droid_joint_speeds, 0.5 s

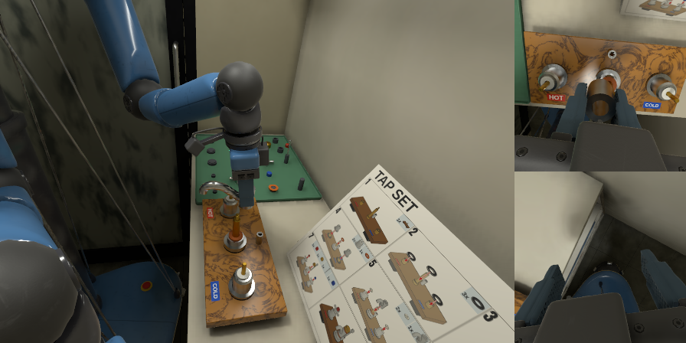R joints 43 -5 121 0 -102 0, 344 -463 132, 18 -16 -97, -68 -73 0, 94. L joints -42 22 96 -6 -112 44, 458 -92 173, 13 2 -99, 8 -100 -1, 32. Torso joints 792. Base. Camera 433 -507 511, 8 83 -56, 99 -2 11

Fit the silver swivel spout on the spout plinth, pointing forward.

[0.00, 0.00, 0.00, 0.00, 0.00, 0.00, 0.00, -0.10, 0.03, -0.06, -0.01, -0.01, 0.32, 0.75, 0.000, 0.000, 0.000, 0.000]
